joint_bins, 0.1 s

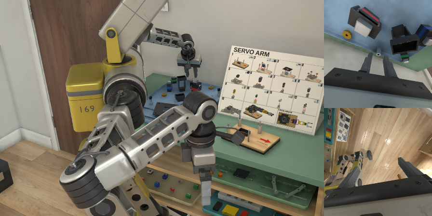R joints 98 110 -74 134 -76 108 -155, 220 -409 249, 0 0 -100, 0 -100 0, 110. L joints 81 90 -101 78 -106 58 -118, 359 672 69, 15 34 -93, -91 41 0, 31. Torso joints 415. Base. Camera 90 -1194 876, 5 88 -46, 99 -9 -6

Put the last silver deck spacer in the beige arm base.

128 128 128 128 128 128 128 255 127 130 128 130 128 126 123 72 128 128 128 128
